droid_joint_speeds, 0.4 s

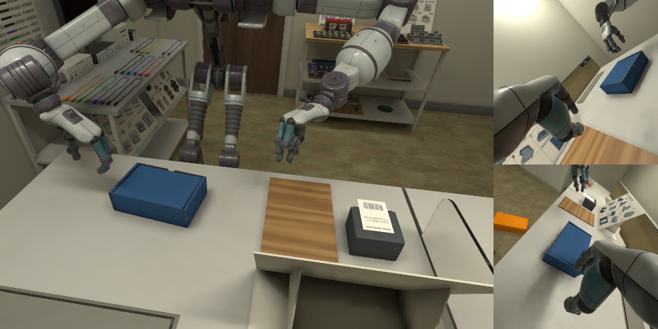R joints 81 43 -51 96 84 -81 -39, 721 -168 142, -2 -13 -99, 15 98 -13, 69, tips 21 13 153, 30 103 155, 6 103 154. L joints 88 92 -87 124 -11 -3 76, 617 374 162, 50 -16 -85, -65 58 -49, 12, tips 22 -35 153, 23 -81 155, 9 -54 93. Torso joints 432. Base. Camera 1353 363 681, -79 -11 -61, -16 99 3

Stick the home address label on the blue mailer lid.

[0.00, 0.00, 0.00, 0.00, 0.00, 0.00, 0.00, 0.42, 0.000, 0.000, 0.000, 0.000, 0.000, 0.000, 0.000, 0.000, 0.000, 0.54, 0.10, -0.58, -0.05, -1.39, -0.08, 1.43, 0.89, 0.000, 0.000, 0.000, 0.000, 0.000, 0.000, 0.000, 0.000, 0.000, 0.002, 0.000, 0.000, 0.000]
